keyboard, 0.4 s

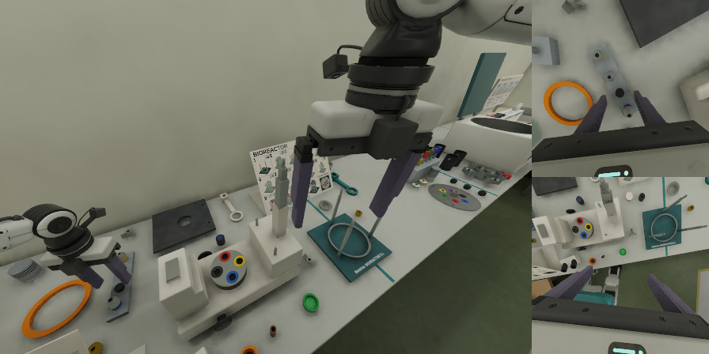R 118 211 200, 0 100 0, 99 0 16, 128. L -446 544 247, 0 100 0, 99 0 16, 64. Base. Head -9 35. Camera 1371, 0 58 82, 100 0 0

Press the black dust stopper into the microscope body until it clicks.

L> a1 f24 x3
